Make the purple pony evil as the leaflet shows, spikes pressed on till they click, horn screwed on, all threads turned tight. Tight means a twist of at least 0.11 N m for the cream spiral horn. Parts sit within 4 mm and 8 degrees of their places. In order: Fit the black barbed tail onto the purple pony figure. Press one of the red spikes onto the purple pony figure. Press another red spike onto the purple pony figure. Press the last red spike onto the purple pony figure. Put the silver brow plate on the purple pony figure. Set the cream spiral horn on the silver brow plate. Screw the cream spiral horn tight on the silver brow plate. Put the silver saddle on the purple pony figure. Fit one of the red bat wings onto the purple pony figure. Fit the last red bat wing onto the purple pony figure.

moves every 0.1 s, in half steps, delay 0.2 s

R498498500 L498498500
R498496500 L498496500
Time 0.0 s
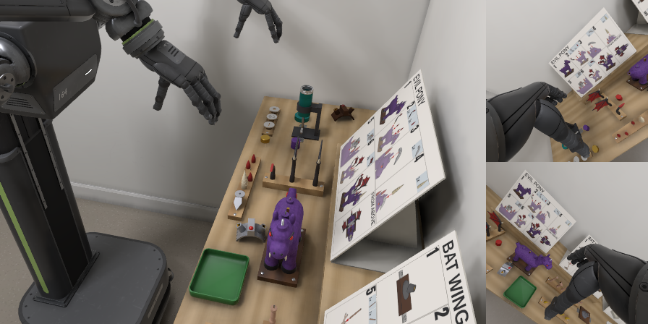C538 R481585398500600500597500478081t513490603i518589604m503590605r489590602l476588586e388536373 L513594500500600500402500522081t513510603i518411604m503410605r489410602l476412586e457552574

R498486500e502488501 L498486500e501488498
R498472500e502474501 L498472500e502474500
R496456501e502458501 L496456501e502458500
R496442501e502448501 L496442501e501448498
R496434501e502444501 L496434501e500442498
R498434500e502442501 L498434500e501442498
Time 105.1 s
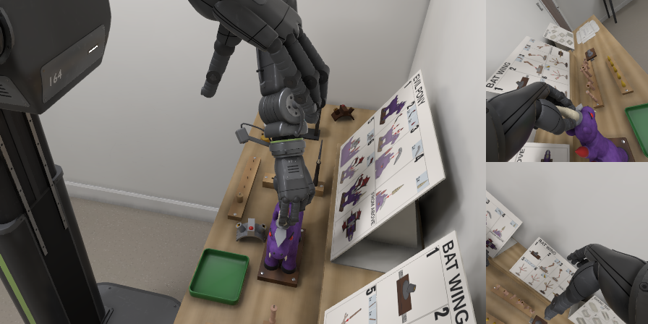C538 R508544335500600500597500476081t513490603i518589604m503590605r489590602l476588586e413493313 L525637388501600499482501598008t510472605i521450606m505452605r491465547l482465542e507537458

L490496501501564502500e503530495
L488496501500598500500e506562498
Re509500502 L488496501500628500500e502594491
L491496505502642499500e494618471
L492498508504634499500t508479492i499511496m500506497e483618451
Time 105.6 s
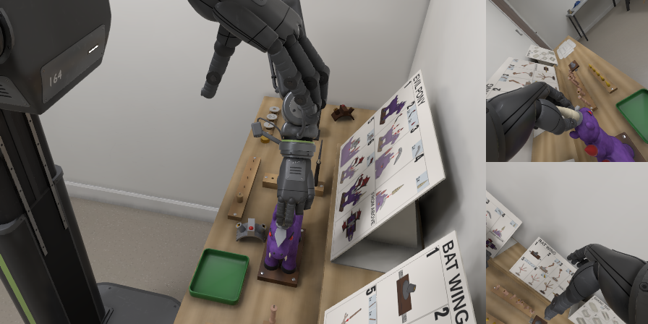C538 R508544335500600500597500476081t513490603i518589604m503590605r489590602l476588586e413493312 L525637388500600499511501599009t512472605i520449606m505452605r492464547l482465542e508540458

L494498510504616499500t507482494i499509497m500505497
L494498510502580501500t502492498i499504499m500502499
Lt499501500i499500500m499500500
L494498510501518502500t499501500i499499500m500499500
Lt500502500i499498500m500498500
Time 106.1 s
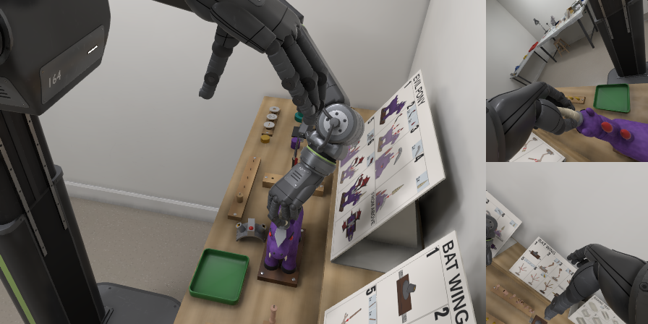C538 R507544334500600501597500476081t513490603i518589604m503590605r489590602l476588586e413493312 L524637388501600500587500550010t512473605i520450606m505452605r492464547l482465542e505558449

Lt501502500i500498500m501498500
Lt501504499i500496499m501497499
Lt502503500i500495500m501495499r500500501l500501501
Lt502501500i500497500m500495499r500502505l500502504
Lt501500500i501498500r500501504l501503504
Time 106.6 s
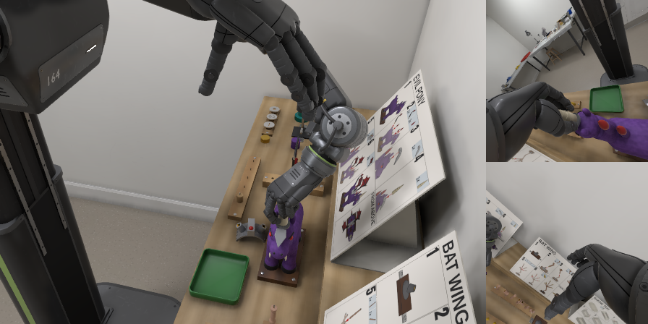C538 R507543336500600500597500476081t513490603i518589604m503590605r489590602l476588586e414493313 L524637389500600500591500542016t510477605i519447606m505447606r492464547l482465542e504560447

Lm500499500r500502506l501501505
L498498501m500501500
Lt500499500r500501504
Lr500500502l500500502
Li500501500
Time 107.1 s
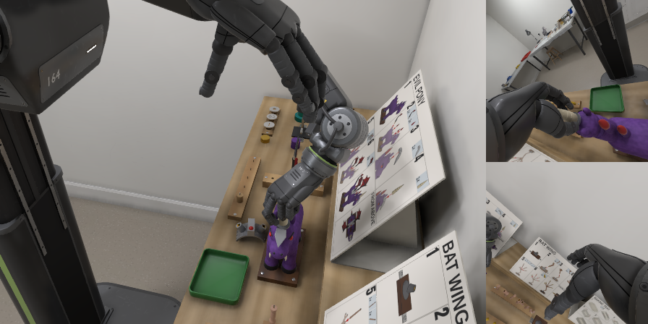C538 R507544335500600500597500476081t513490603i518589604m503590605r489590602l476588586e414493313 L524637389500600500590500543022t512478605i520443606m505443605r492466553l482467548e504560447

hold
hold
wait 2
Le497490488
L497498503500494500500
L497498503499478498500e510488520
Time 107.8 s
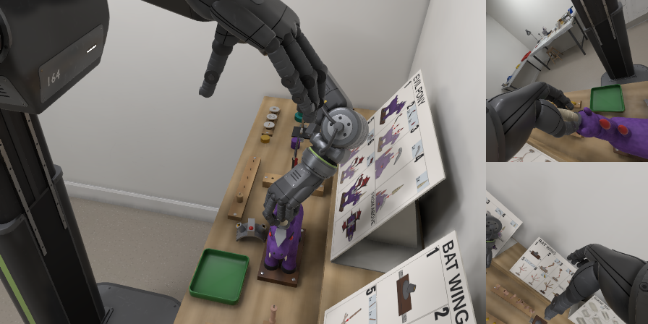C538 R507544335500600500597500476081t513490603i518589604m503590605r489590602l476588586e414493313 L524637388500600500590500543021t512477605i520444606m505444605r492466555l482467550e504560446

L497498505500452500500
L499498504499418498500
L499498504500390500500
L497496503498372501500
L494496502498366501500
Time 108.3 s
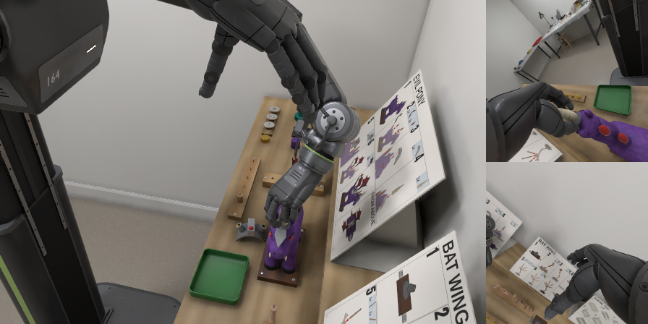C538 R507544335500600500597500476081t513490603i518589604m503590605r489590602l476588586e414493313 L524637388501600501575499566021t512477605i520444606m505444605r492466555l482467550e506557452

L494494500496364501500
L494496500496378501500
L497496503496408501500
L499496502498438499500
L501498504499458498500e494478477
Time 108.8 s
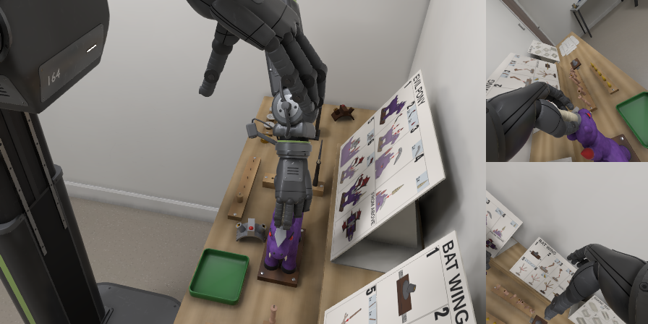C538 R507543335500600500597500476081t513490603i518589604m503590605r489590602l476588586e414493313 L523637388499600500498500600021t512477605i520444606m505444605r492466555l482467550e508542461

L499500504499468498500
L500500506502470499500
L498500507502470499500
L497500505502470499500e499500498
L499500502500470500500
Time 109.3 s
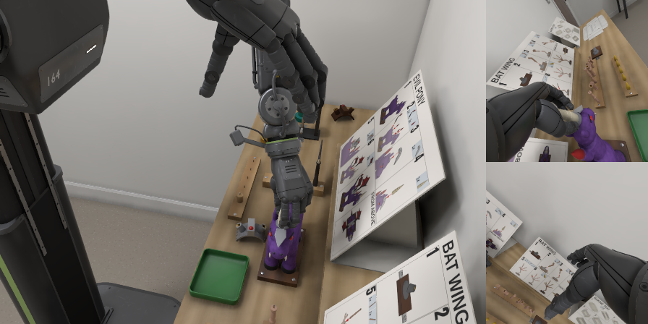C538 R507544335500600500597500476081t513490603i518589604m503590605r489590602l476588586e414493313 L524637388500600499469501595021t512477605i520444606m505444605r492466555l482467550e507535457

L498500501500460500500e503514503
L500498500498432501500e508536521
L498498499500402500500e511572534
L496498501500378500500e509612533
L498500507502368501500e501630518
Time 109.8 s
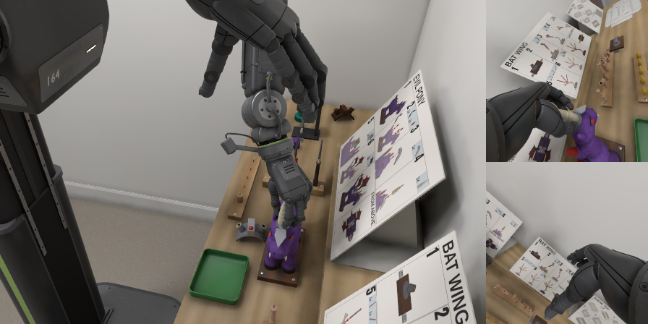C538 R507543335500600500597500476081t513490603i518589604m503590605r489590602l476588586e414493313 L524637388500600499448501585021t512477605i520444606m505444605r492466555l482467550e507536457

L498500509502364501500e491606475
L500500508501362502500e483566438
L497500503500362500500e476516397
L498498501501362498500t500495500i500505500m500503501e467474368
L498498501501364498500t500494500i500506500m500504501e456454352
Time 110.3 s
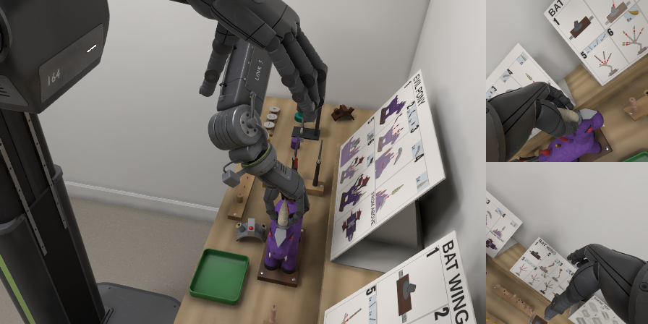C538 R507543335500600500597500476081t513490603i518589604m503590605r489590602l476588586e414493313 L524637388499600500400499506021t512477605i520444606m505444605r492466555l482467550e507556458

L500494500503368495500t500494500i500506500m500505500e445452355
L502494499501378496500t500494499i500501499m500506499e439462373
L502492499501398496500t501499499m500506499e442476402
L502492499499434496500t502497499i499502499m500501500e460488436
Lt503489497i498508498m500502498r500500499
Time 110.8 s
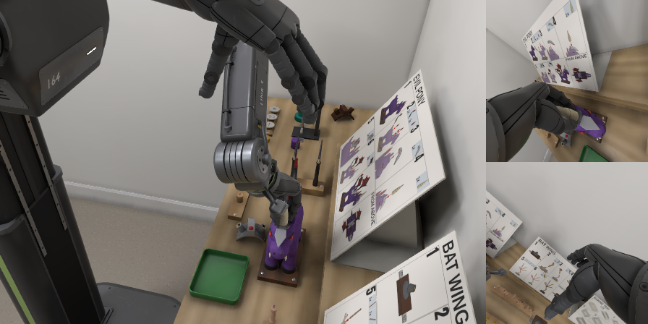C538 R507543335500600500597500476081t513490603i518589604m503590605r489590602l476588586e414494313 L524638388499600501432500427012t511473605i521448606m505449605r492466555l482467550e500549433

L502494499t503482494i498511497m500505497r500500497l500500498
L502496499500502500500t503479493i498512497m499508496
L501496502500518500500t503483494i499509497m499506497l501500498e507500511
L501496502500542500500t503484495r500500498l501499498e517496526
L499498504500580500500t503483494i498509497m500507497r500500498e536496559
